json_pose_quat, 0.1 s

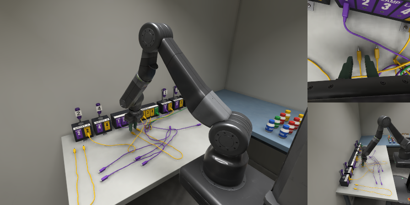R 596 138 49, 19 6 -98, 30 -95 0, 27. Base. Camera -173 452 585, 78 -48 -40, -53 -85 -2
{"arm": {"position": [0.596, 0.138, 0.049], "rotation": [0.016, -0.984, -0.151, -0.098], "gripper": 0.027}, "base": [0.000, 0.000, 0.000]}

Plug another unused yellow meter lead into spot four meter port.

{"arm": {"position": [0.596, 0.136, 0.030]}}
